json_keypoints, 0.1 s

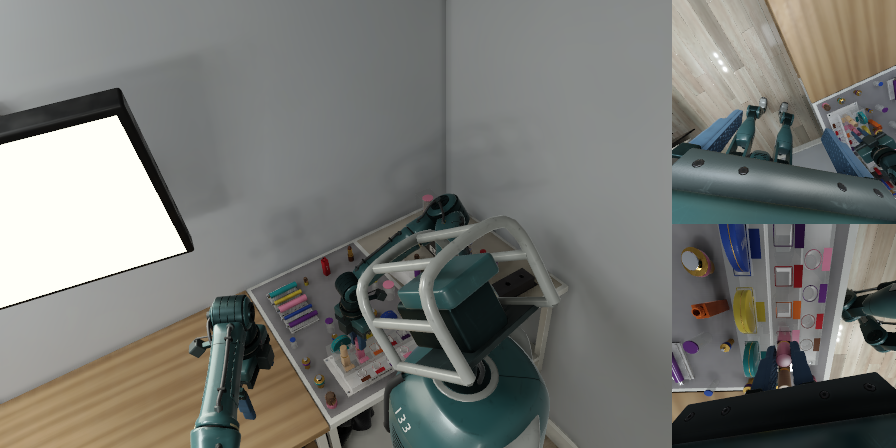R 303 -386 95, -1 2 -100, -80 61 2, 19. L 415 -38 385, 0 0 -100, 0 -100 0, 110. Base. Camera 40 520 1253, 23 -75 -62, -97 -19 -13
{"right": {"points": [303.4, -388.8, 215.2, 318.1, -398.0, 94.9, 287.5, -374.7, 95.6]}, "left": {"points": [414.8, -38.0, 505.4, 414.9, -103.0, 385.4, 414.8, 27.0, 385.3]}, "base": [0.0, 0.0, 0.000]}

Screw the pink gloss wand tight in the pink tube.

{"right": {"points": [303.8, -389.0, 215.2, 322.2, -401.1, 94.8, 283.6, -371.8, 95.7]}, "left": {"points": [414.9, -38.2, 505.3, 414.9, -103.2, 385.3, 414.8, 26.8, 385.3]}, "base": [0.1, -0.2, 0.000]}
